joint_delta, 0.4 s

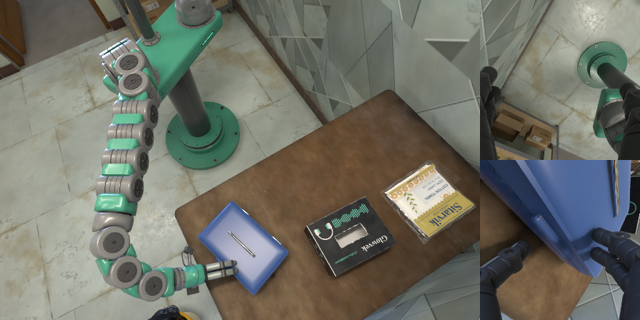R joints 21 30 20 0 48 33 -101, 735 -637 64, 55 51 -66, 48 45 75, 65, tips 0 -41 146, 12 42 147, -12 41 147. L joints 43 0 0 22 0 31 47, 343 486 407, 0 0 -100, 0 -100 0, 126, tips 0 75 145, 12 -74 147, -12 -74 147. Camera 860 -583 956, -28 29 -91, 85 51 -10

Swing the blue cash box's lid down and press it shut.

R581466454517442500523504t500497500i500501500m500502500
